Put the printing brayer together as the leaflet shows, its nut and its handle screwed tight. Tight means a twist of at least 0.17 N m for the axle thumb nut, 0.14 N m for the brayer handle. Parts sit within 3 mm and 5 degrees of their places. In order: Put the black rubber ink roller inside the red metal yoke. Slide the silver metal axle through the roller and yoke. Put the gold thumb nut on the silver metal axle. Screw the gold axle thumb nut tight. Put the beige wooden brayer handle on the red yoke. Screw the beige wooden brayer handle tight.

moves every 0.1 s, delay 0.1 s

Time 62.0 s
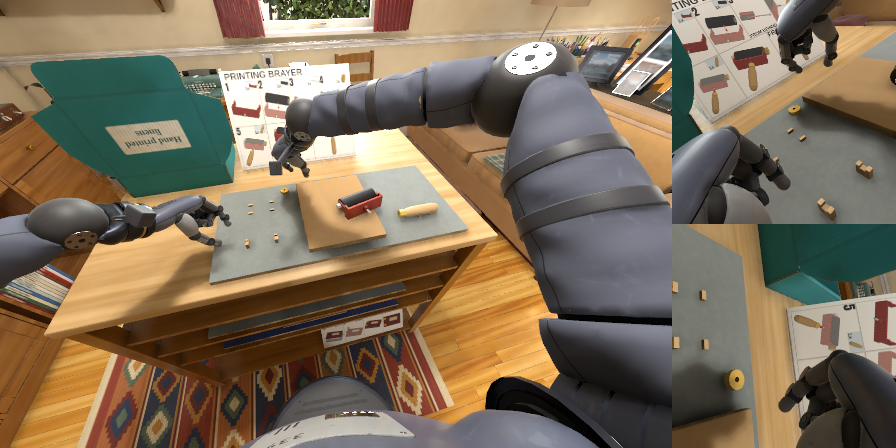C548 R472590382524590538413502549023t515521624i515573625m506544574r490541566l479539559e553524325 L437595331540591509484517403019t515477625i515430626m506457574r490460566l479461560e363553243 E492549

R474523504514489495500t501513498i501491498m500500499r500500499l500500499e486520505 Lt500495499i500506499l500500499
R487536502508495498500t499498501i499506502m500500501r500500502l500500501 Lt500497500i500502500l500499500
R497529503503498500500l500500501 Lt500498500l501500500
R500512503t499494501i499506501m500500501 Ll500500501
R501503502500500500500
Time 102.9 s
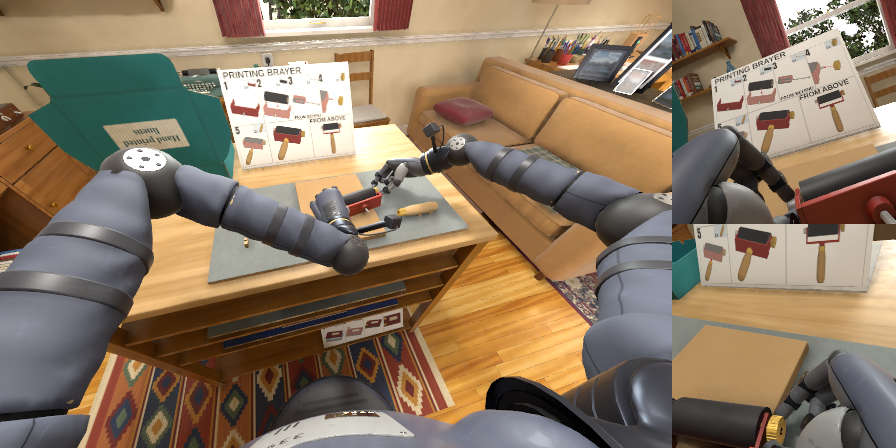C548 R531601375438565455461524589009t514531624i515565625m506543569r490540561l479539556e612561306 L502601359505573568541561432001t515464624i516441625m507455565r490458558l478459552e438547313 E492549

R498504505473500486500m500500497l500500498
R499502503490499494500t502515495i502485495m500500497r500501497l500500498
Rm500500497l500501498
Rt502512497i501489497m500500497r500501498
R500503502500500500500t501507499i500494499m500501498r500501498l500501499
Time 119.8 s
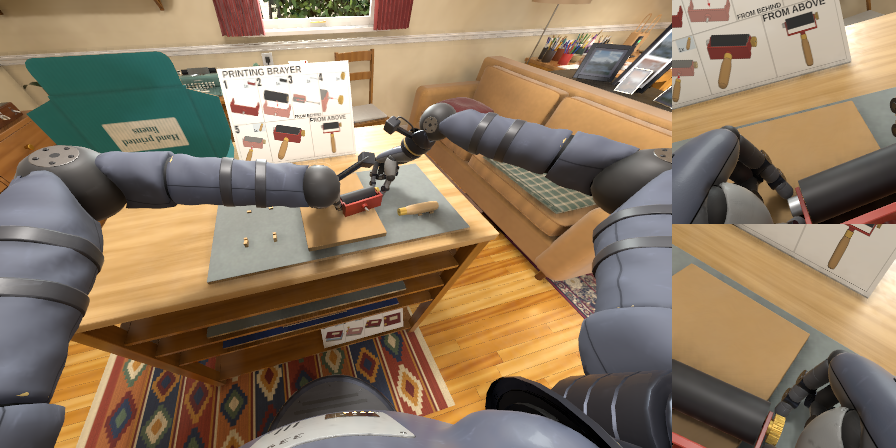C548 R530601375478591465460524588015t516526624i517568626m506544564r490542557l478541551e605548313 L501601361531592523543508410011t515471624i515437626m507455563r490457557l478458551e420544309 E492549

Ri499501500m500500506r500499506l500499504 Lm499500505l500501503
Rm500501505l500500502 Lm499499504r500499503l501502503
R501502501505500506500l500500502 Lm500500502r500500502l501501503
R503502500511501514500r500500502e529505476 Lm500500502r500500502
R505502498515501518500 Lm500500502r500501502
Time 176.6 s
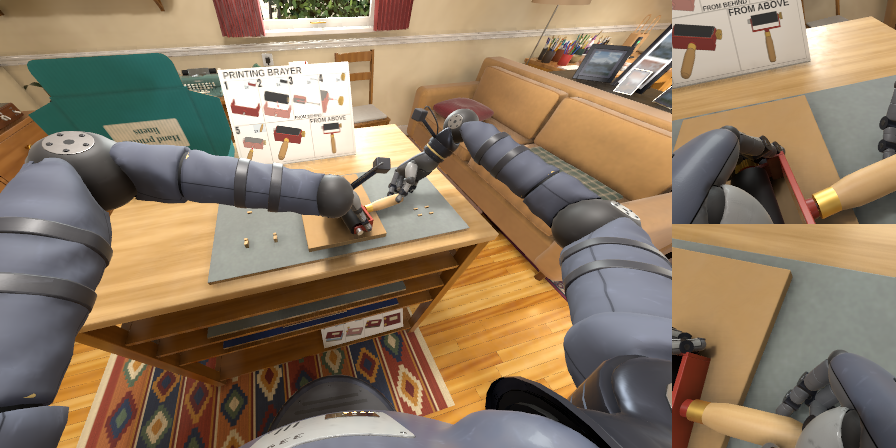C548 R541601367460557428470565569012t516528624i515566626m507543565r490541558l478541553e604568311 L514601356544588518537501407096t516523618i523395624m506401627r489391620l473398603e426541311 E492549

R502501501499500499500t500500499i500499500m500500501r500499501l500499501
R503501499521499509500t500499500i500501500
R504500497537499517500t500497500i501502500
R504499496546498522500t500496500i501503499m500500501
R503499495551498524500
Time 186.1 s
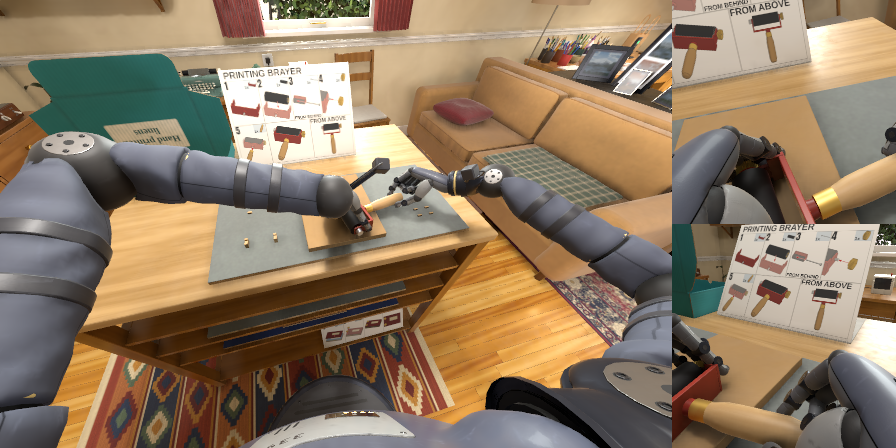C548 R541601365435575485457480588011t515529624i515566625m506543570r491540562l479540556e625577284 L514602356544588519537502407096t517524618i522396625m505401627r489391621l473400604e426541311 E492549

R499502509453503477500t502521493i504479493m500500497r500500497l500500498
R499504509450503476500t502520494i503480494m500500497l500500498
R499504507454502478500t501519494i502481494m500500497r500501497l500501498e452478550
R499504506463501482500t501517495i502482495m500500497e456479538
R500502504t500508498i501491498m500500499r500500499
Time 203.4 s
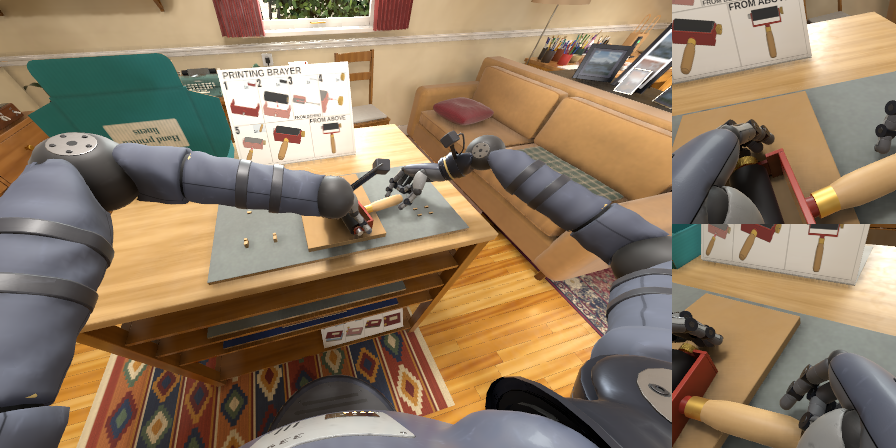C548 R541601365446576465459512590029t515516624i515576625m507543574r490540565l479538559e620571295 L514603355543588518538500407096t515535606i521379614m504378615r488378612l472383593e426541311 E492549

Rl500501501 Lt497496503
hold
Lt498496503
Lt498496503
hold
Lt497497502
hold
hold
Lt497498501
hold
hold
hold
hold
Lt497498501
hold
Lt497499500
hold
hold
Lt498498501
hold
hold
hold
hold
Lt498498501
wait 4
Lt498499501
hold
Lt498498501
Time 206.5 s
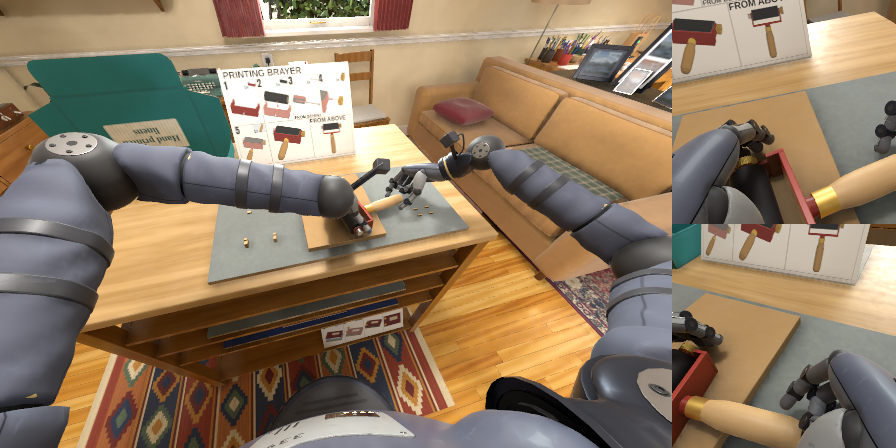C548 R541602365446576465459512590029t515516624i515576625m507543574r490540566l479539559e620571295 L514603355543588518538500407096t515534608i521379614m504378615r488378612l472383592e426541311 E492549

hold
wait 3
R500502502 L499502502
R505500504 L499494502
R509497506 L498485502
R511493506 L493479502t500499501
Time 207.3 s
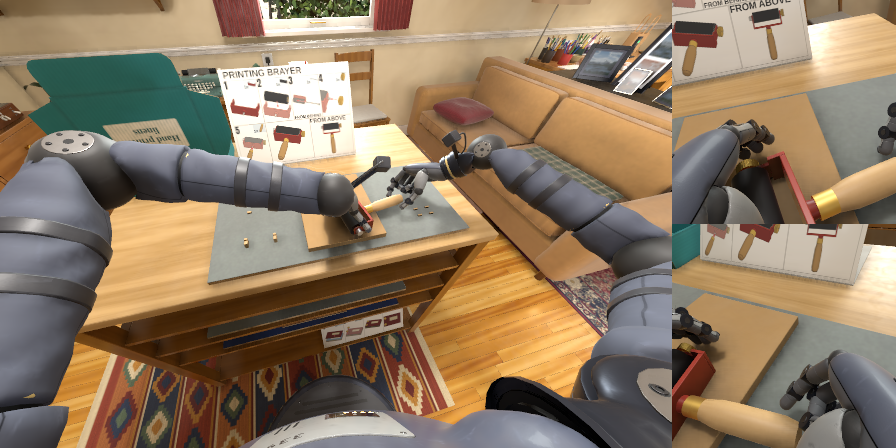C548 R543601366446577465459512590029t515516624i515576625m507543574r490540566l479539559e620571295 L514600355543588518538500407096t513533609i521379614m504378615r488378612l472383592e426540310 E492549

R512488503502500500500 L486475501t502497503
R513478498505500499500 L476472501t502496504e475478488
R513468493507500498500 L467469501e468476483
R513463491508499498500 L462468500e464477479
R512466491508499498500 L464470500
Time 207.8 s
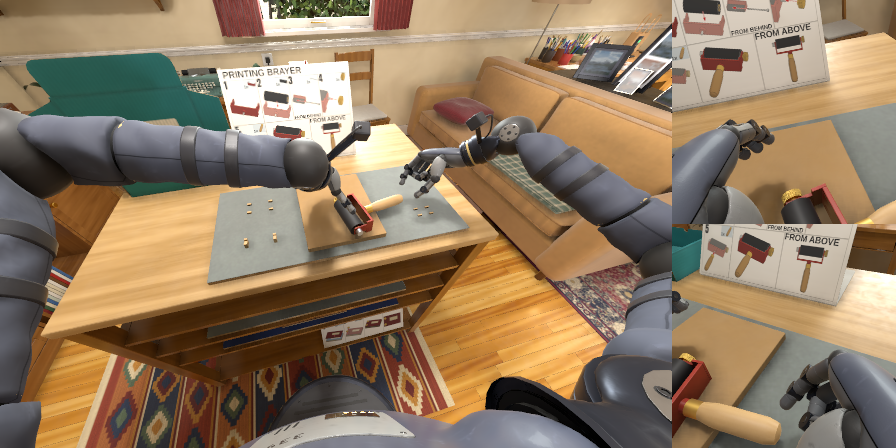C548 R550589365447580471459506591029t515516624i515576625m507543574r490540566l479539559e623567291 L502585355543588518538501407096t515529613i521379614m504378615r488378612l472383592e415532305 E492549

R507480496 L478482501t500499501
R503495500501500500500
hold
hold
hold
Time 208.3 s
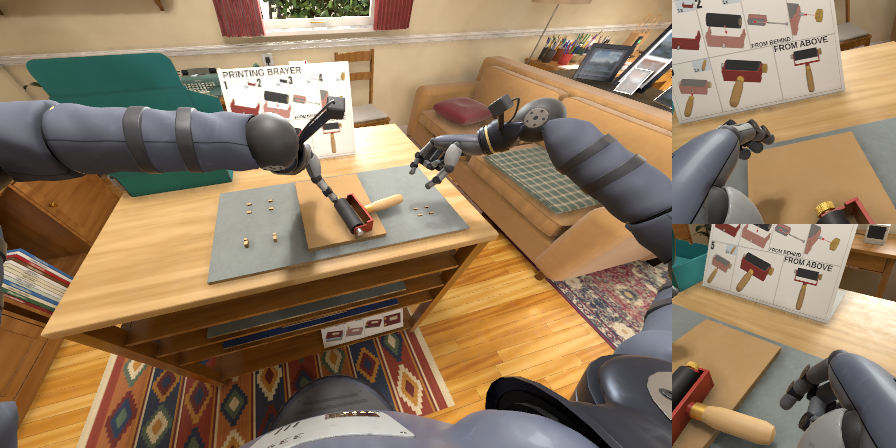C548 R553581363448582476459500591029t515516624i515576625m507543574r490540566l479539559e626563287 L494578355543588518537500407096t515527614i521379614m504378615r488378612l472383592e406528300 E492549

hold
R499501501 L499501501
R499501501 L499501500
hold
hold
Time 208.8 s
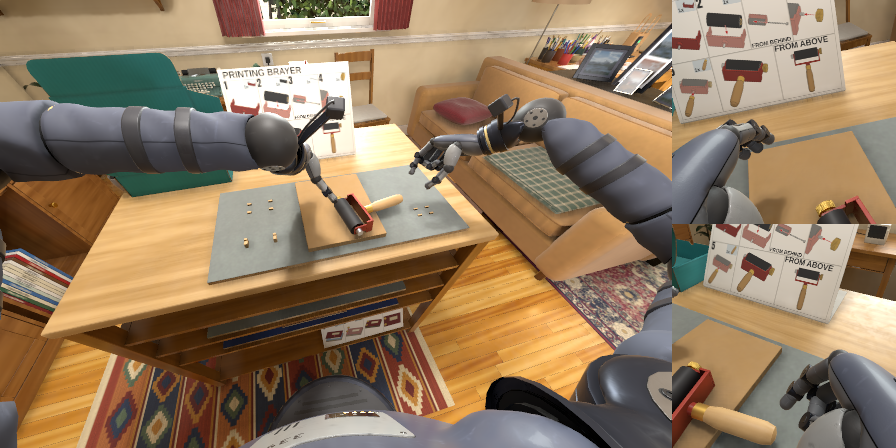C548 R552581362448582476459501591029t515516624i515576625m507543574r490540566l479539559e626563288 L494578355543588518537500407096t515527614i521379614m504378615r488378612l472383592e406528300 E492549

hold
hold
R500501502
hold
hold
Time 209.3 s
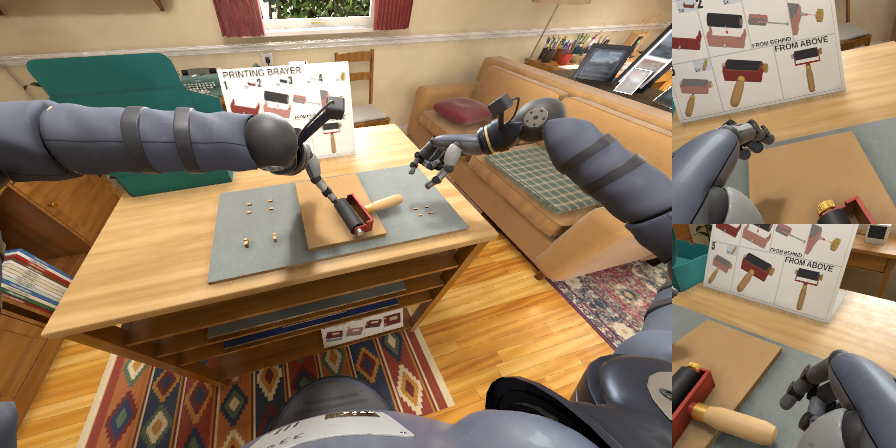C548 R553581363448582476459501591029t515516624i515576625m507543574r490540566l479539559e626563288 L494578355543588518537500407096t515527614i521379614m504378615r488378612l472383592e405528300 E492549

hold
hold
hold
hold
hold
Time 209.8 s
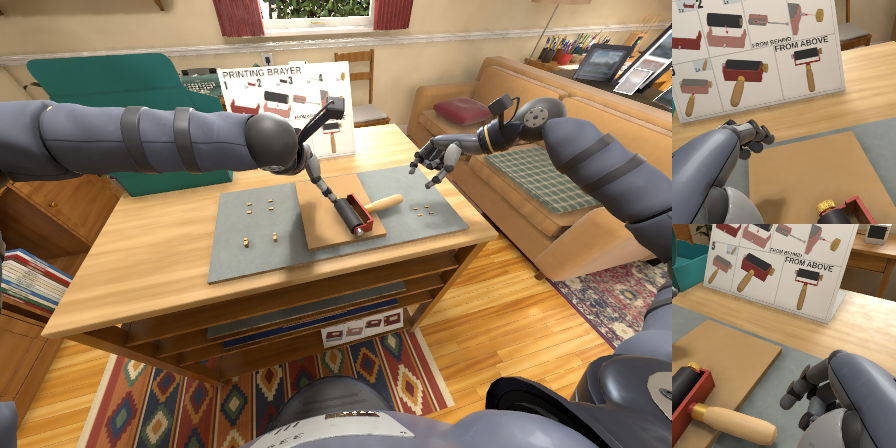C548 R553581363448582476459501591029t515516624i515576625m507543574r490540566l479539559e626563288 L494578355543588518537500407096t515527614i521379614m504378615r488378612l472383592e406528300 E492549

done
